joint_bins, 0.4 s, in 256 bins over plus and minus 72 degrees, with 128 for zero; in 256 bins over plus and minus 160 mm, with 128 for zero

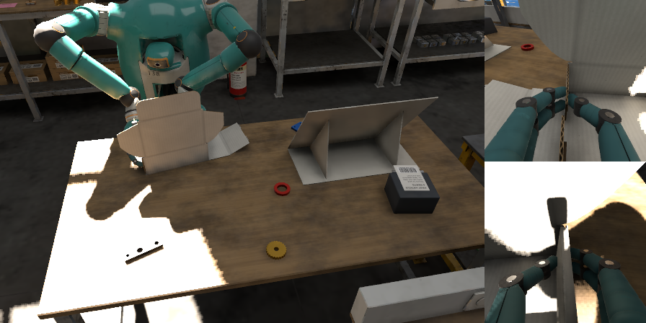R joints 111 44 -122 111 -153 53 30, 563 -96 35, 73 10 -67, 15 -99 1, 12, tips 0 -18 143, 12 11 146, -12 11 146. L joints 99 37 -112 123 -158 100 45, 494 115 53, 86 20 -46, 21 -98 -1, 0, tips 0 9 145, 12 -4 146, -12 -5 147. Torso joints 470. Base. Camera 1594 70 902, -74 13 -66, 17 99 0

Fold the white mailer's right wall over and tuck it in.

133 122 125 127 138 135 120 0 128 126 129 128 130 129 128 130 129 128 128 128 128 128 128 128 0 128 128 128 128 128 128 128 128 128 128 128 128 128
